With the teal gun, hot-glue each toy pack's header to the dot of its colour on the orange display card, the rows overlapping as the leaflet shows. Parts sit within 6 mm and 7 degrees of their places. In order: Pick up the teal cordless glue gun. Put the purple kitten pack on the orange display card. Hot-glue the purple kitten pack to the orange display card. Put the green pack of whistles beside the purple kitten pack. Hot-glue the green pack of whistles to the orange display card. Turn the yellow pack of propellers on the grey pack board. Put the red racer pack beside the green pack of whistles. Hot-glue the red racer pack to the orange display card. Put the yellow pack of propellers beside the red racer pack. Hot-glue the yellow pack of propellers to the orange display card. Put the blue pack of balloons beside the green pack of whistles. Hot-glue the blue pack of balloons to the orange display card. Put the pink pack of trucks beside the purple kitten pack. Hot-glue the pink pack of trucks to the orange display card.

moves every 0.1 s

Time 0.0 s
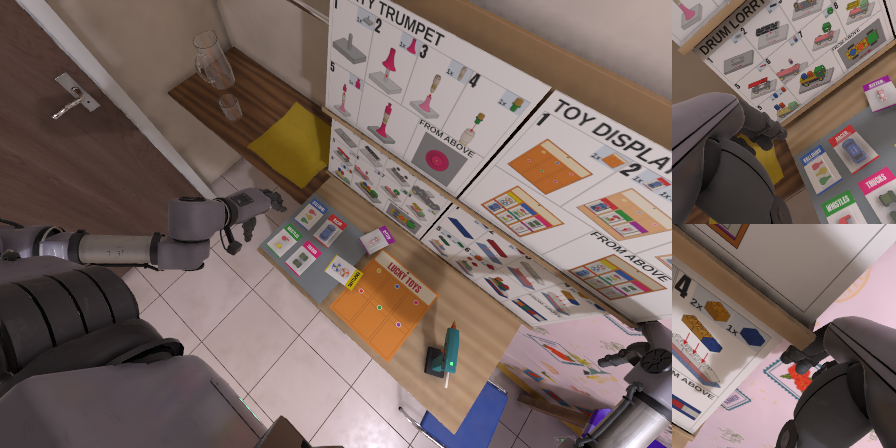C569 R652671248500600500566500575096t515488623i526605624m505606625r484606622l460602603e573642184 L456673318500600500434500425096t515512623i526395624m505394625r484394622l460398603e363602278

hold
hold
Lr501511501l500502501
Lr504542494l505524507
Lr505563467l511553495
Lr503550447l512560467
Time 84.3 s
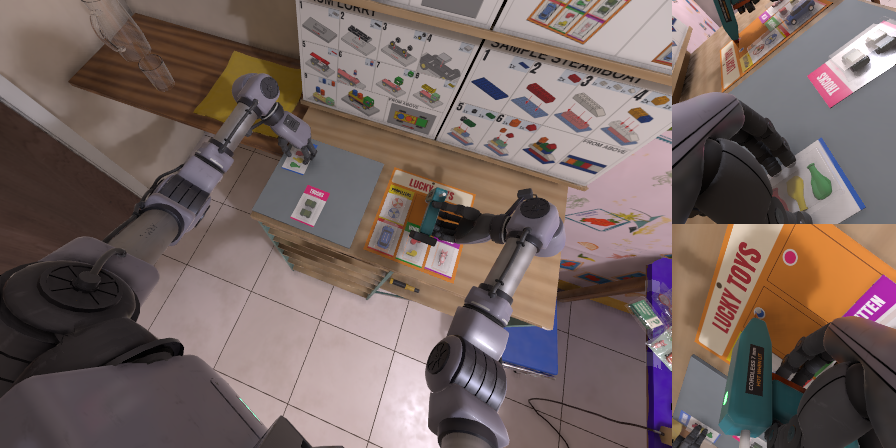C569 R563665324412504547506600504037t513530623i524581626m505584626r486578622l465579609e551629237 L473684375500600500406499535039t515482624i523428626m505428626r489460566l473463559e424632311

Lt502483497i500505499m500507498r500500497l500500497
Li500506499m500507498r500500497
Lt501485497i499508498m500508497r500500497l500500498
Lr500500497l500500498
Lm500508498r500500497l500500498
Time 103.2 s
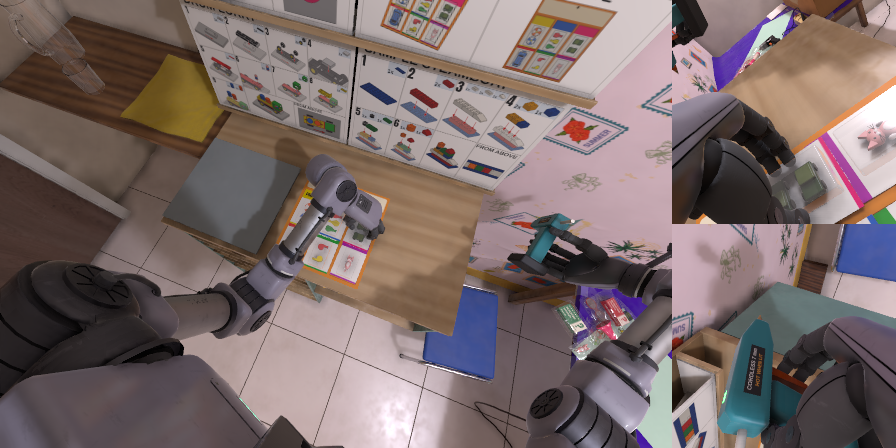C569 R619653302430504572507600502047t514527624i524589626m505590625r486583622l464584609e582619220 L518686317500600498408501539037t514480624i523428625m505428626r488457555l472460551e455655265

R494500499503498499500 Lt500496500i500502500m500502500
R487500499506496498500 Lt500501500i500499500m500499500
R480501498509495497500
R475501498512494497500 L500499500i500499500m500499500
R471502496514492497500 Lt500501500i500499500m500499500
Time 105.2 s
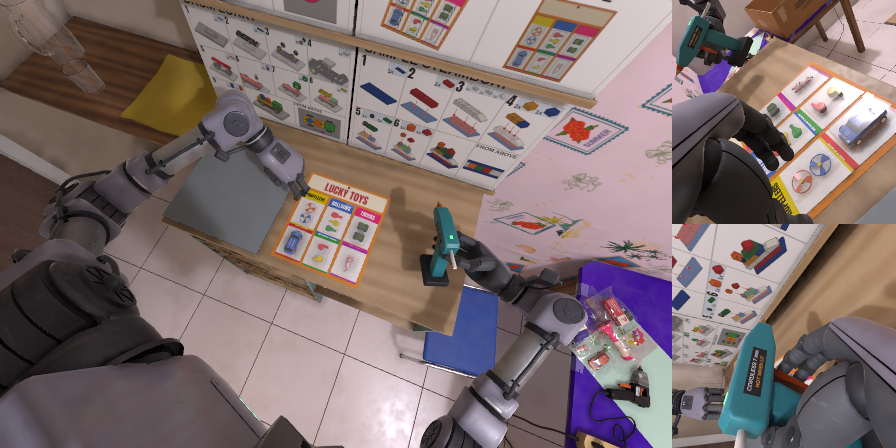C569 R559654294402485515506549587048t514526624i524589626m505589625r486583622l464584609e549650204 L467666340499600498416500554049t515485624i523422626m505421625r489460566l473462559e389618303

R471504498514492496500 L449492525500504500500
R476509498511494497500 L450493524500504500500
R484516499507496498500 L455493522500504500500
R493520499504497499500 L462493519500504500500
R499513500 L469495514500503500500
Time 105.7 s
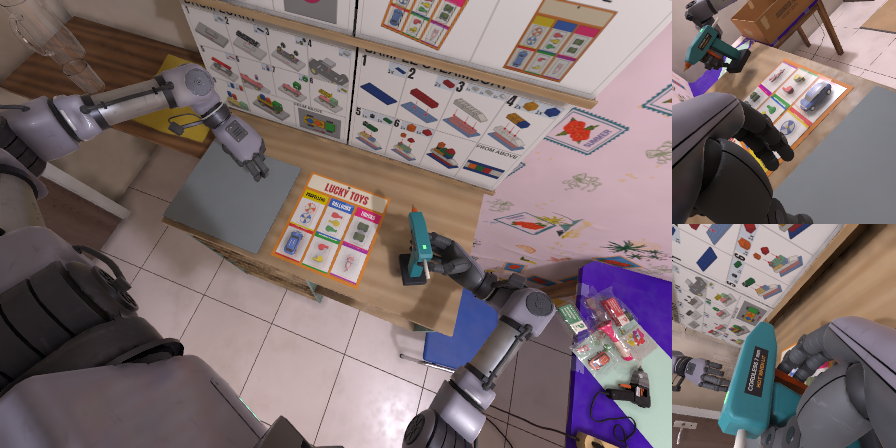C569 R549660293401488503499533594048t514526624i524589626m505589625r486583622l464584609e544650206 L443662351499600499420500560049t515485624i523422626m505421625r489460566l473462559e378587311

R500505500 L474496510499502500500
R500500500 L485498505
hold
L500500499
hold
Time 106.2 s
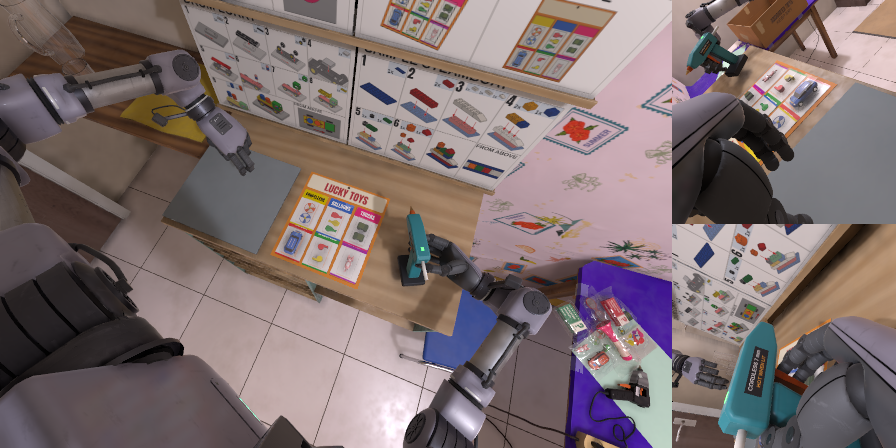C569 R548662293401488502498533594048t514526624i524589626m505589625r486583622l464584609e544650206 L436661354500600498421501561049t515485624i523422626m505421625r489460566l473462559e378580312

hold
hold
hold
R500504501503500501500
R500509502505500502500
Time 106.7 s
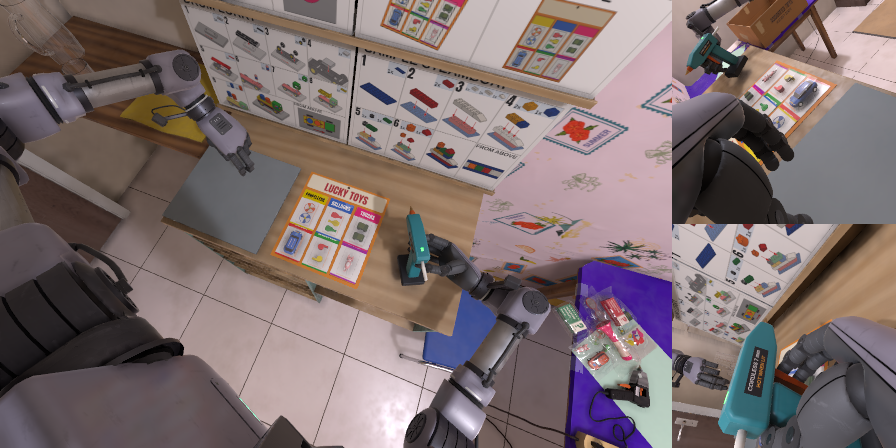C569 R548663293401487502498530595048t514526624i524589626m505589625r486583622l464584609e544650207 L436661354499600498421501561049t515485624i523422626m505421625r489460566l473462559e378580312

R501511503505499502500
R501511502505499502500
R500510501
R500509500
R500505500
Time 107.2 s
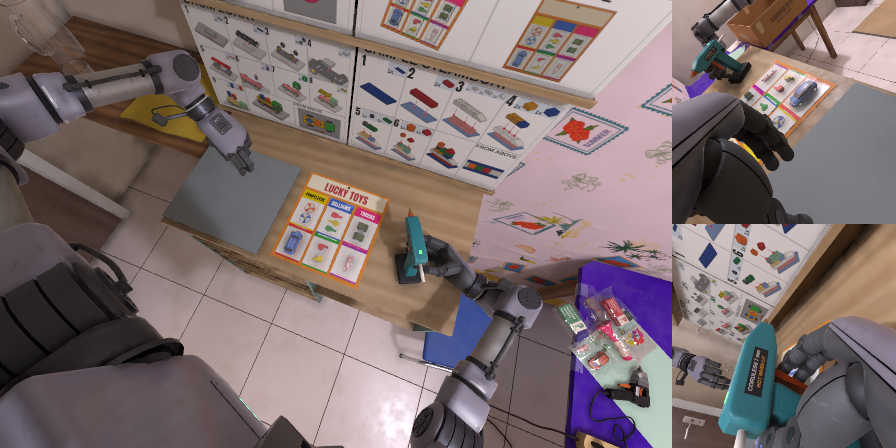C569 R549668294401484500496525597048t514526624i524589626m505589625r486583622l464584609e547648209 L436661354499600498421501561049t515485624i523422626m505421625r489460566l473462559e379580312

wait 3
R500501500
Rt499500500i500501500
Rt500499500m500501500r500501500l500501500
hold
Rt500499500i500502500m500502500r500502500l500502500
Rt500498500m500502500r500502500
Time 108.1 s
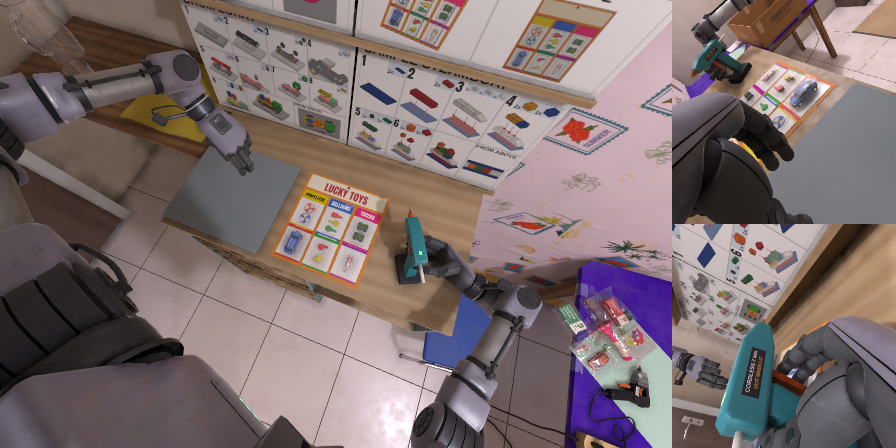C569 R549669294401485500496525597051t514524624i524590626m505590625r486585622l464586609e547648209 L436661354499600498421501561049t515485624i523422626m505421625r489460566l473462559e378580312

Rt500494500i500505500m500505500r500505500l499504499
Rt500486500i501508500m500508500r499508500l499506498
Rt501480500i501510500m500510500r499510500l498508497
Rt501477499i501506500m500509500r499508500l498508497
Rt501486500i500504500m500504500
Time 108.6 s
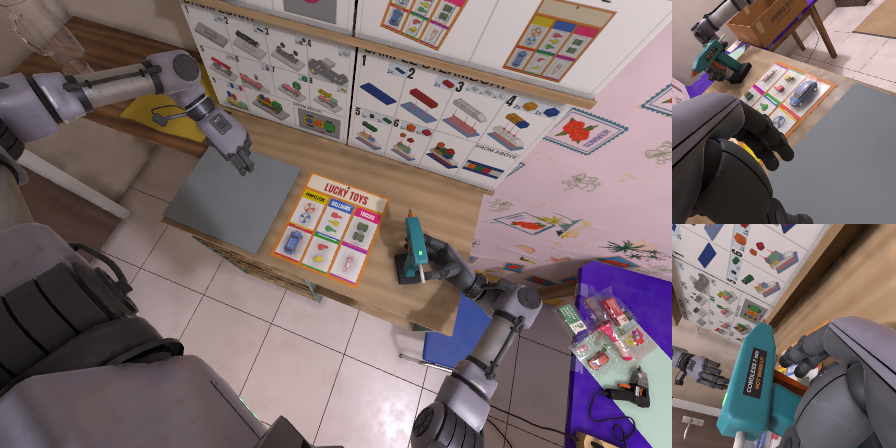C569 R549668294401485500496525597086t515500624i525601626m505602625r485596622l462594607e547648209 L436661354499600498421501561049t515485624i523422626m505421625r489460566l473462559e378580312

Rt500495500i500501500r500501500l499505498
Ri500499500m500498500r500498500
Ri500497500m500497500
R500501501500500500500i500497500m500497500l499504498
R500502502i500498500m500497500
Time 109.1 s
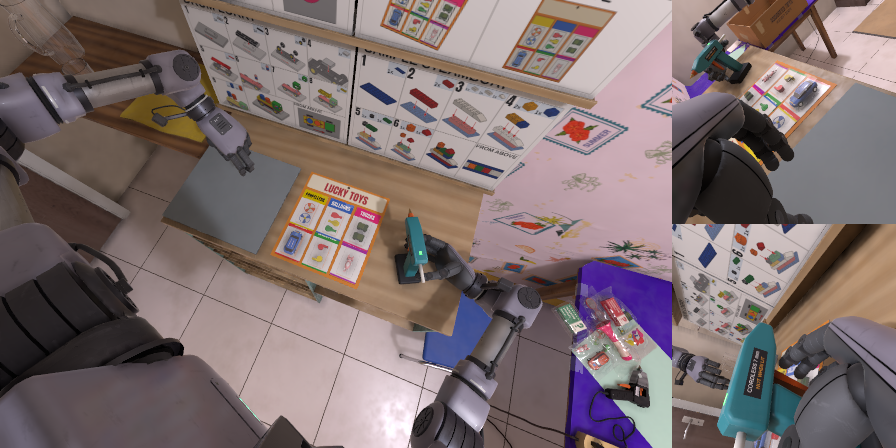C569 R549668294401485500496525597085t515499624i525599626m505599625r485595622l462596606e547648209 L436661354499600498421501561049t515485624i523422626m505421625r489460566l473462559e378580312

R500502503501499498500i500498500m500497500
R500503503502498494500i500498500m500497500
R500504503502496490500i500498500m500497500
R501504503502496488500i500498500l499503498
R501502504502496488500l499502498
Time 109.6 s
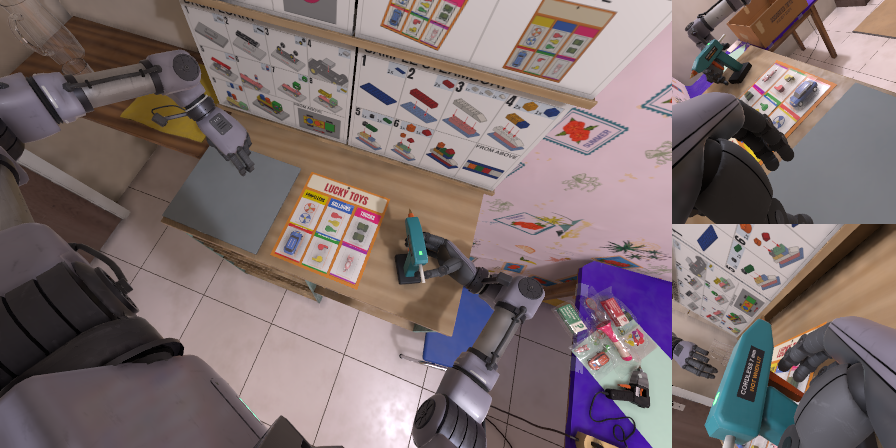C569 R549670295400499495495522597081t515499624i525595626m505595625r485595622l461599604e548647212 L436661354499600498421501561049t515485624i523422626m505421625r489460566l473462559e378580312

R501501503502496489500l500498501
R504500503502496491500l500501500
R510500502l501496503
R517499502l501496502
R523498502
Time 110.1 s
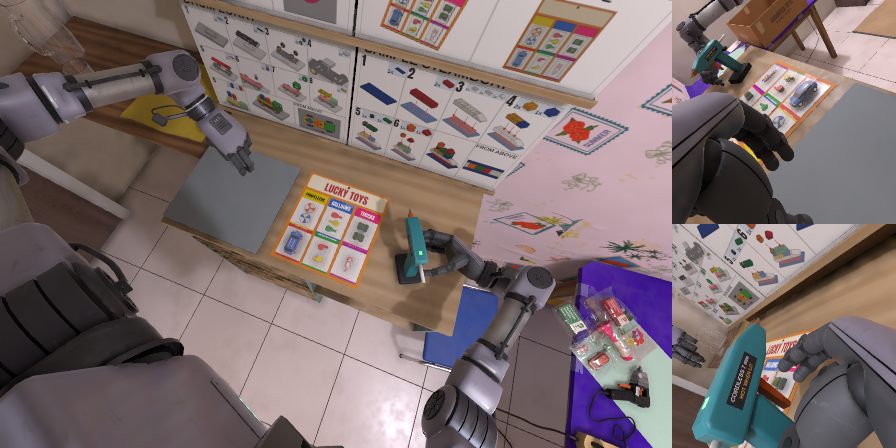C569 R554670296401509491493521598081t515499624i525595626m505595625r485595622l462595606e551644216 L436661354499600498421501561049t515485624i523422626m505421625r489460566l473462559e378580312

R529495503
R536492503l500499501
R537487503l500498501
R533482503l500499501
R525480502
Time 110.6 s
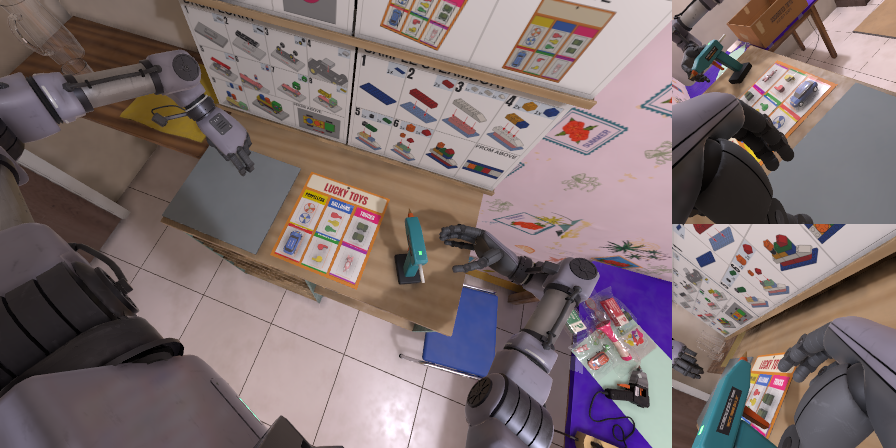C569 R571664298401509491493521598081t515499624i525595626m505595625r485595622l462594607e566632222 L436661354499600498421501561049t515485624i523422626m505421625r489460566l473462559e378580312

R519482502
R513487501
Rl500502499
hold
R499500500
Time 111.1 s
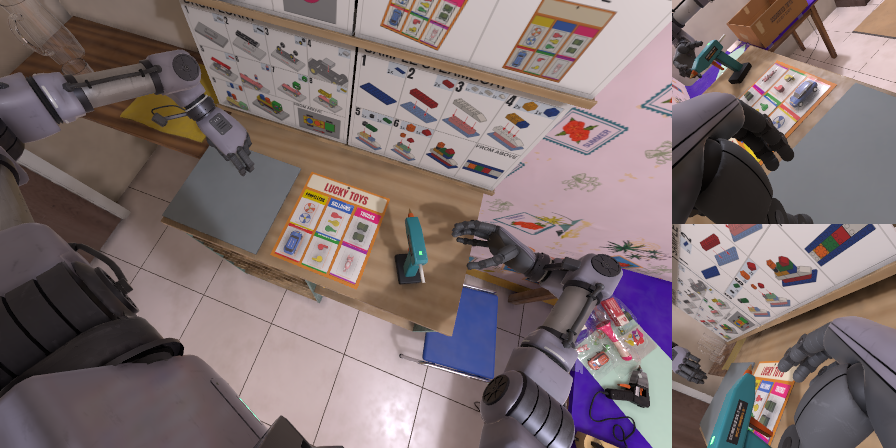C569 R575660298401509491493521598081t515499624i525595626m505595625r485595622l463591608e570628224 L436661354499600498421501561049t515485624i523422626m505421625r489460566l473462559e379580312

hold
hold
hold
hold
hold
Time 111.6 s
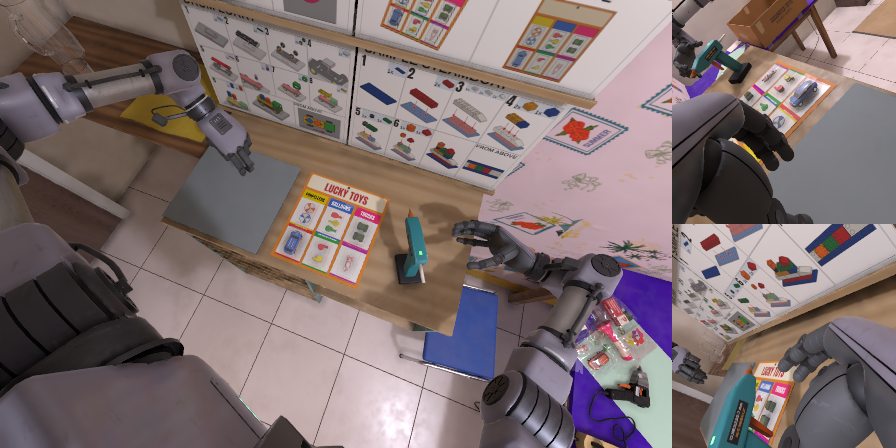C569 R575660298401509491493521598081t515499624i525595626m505595625r485595622l463591608e570628224 L436661354499600498421501561049t515485624i523422626m505421625r489460566l473462559e378580312

hold
hold
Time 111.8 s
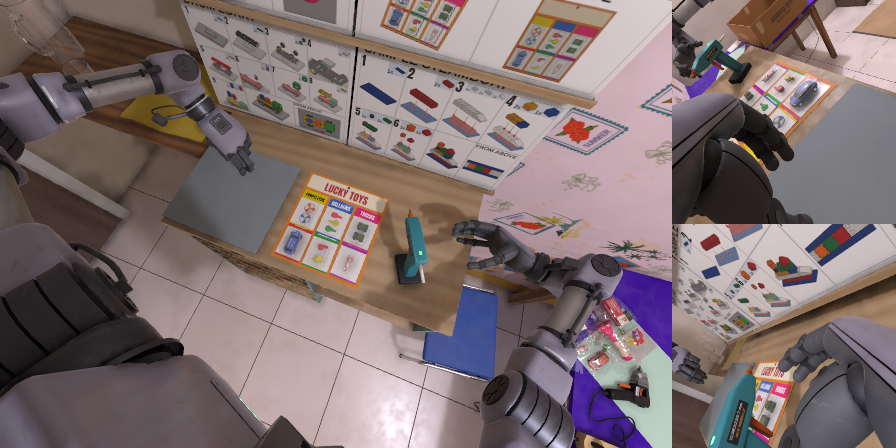C569 R575660298401509491493521598081t515499624i525595626m505595625r485595622l463591608e570628224 L436661354499600498421501561049t515485624i523422626m505421625r489460566l473462559e378580312

hold
hold
hold
hold
hold
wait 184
done
